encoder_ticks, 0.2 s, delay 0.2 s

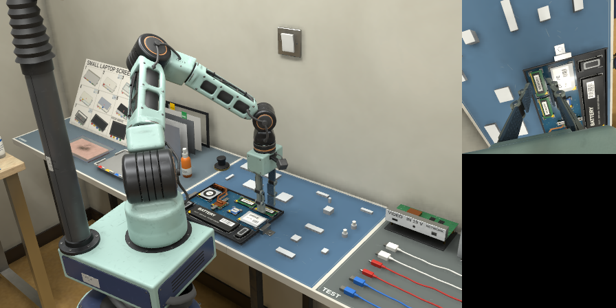R joints -41 60 -60 114 70 54 43, 474 -34 825, 1 1 -100, -98 18 -1, 36. Torso joints 362. Base. Camera -665 -659 1655, 75 49 -45, 52 -85 -6
1576,2729,1361,3344,2844,2659,2533,36,362,0,0,2048

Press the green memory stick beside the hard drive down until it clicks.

1571,2729,1356,3342,2836,2661,2542,36,362,0,0,2048
